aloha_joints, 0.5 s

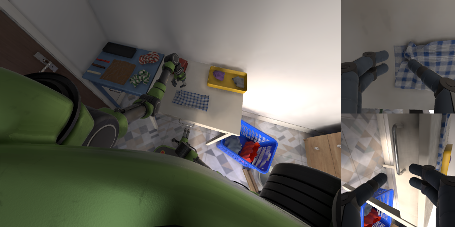R joints -65 -25 107 -16 -75 68, 318 -30 751, 84 0 -54, 54 0 84, 34, tips 0 -26 145, 12 25 147, -12 25 146. L joints -2 32 64 38 -98 91, 652 136 849, 0 4 -100, -11 -99 -4, 29, tips 0 24 145, 12 -23 146, -12 -22 147. Torso joints 629. Base. Camera 89 18 1610, 37 12 -92, 31 -95 0
[-0.041, 0.566, 1.118, 0.661, -1.705, 1.581, 0.23, 0.000, 0.024, 0.145, 0.012, -0.023, 0.146, -0.012, -0.022, 0.147, -1.140, -0.437, 1.872, -0.281, -1.315, 1.191, 0.27, 0.000, -0.026, 0.145, 0.012, 0.025, 0.147, -0.012, 0.025, 0.146, 0.629, 0.000, 0.000, 0.000]

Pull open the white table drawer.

[-0.041, 0.566, 1.118, 0.662, -1.705, 1.581, 0.24, 0.000, 0.024, 0.146, 0.012, -0.023, 0.146, -0.012, -0.023, 0.147, -1.100, -0.391, 1.722, -0.371, -1.171, 1.215, 0.27, 0.000, -0.026, 0.145, 0.012, 0.025, 0.146, -0.012, 0.025, 0.146, 0.629, 0.000, 0.000, 0.000]
